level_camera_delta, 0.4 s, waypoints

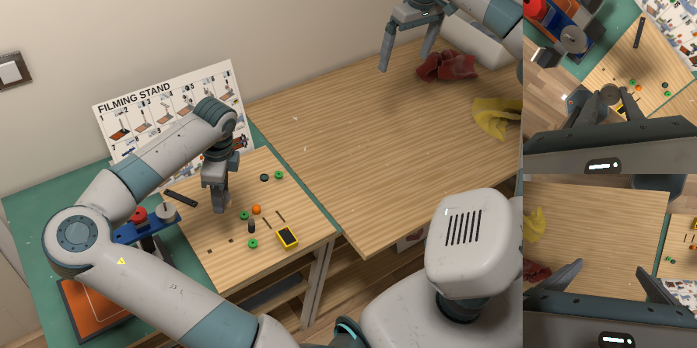R 400 775 1062, 0 100 0, -90 0 -44, 128. L -78 895 676, 0 100 1, 13 -1 99, 46. Camera 1123, 1 76 64, 100 -2 0

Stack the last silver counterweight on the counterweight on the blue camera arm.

R500500500500500500500 L411445475499497501490
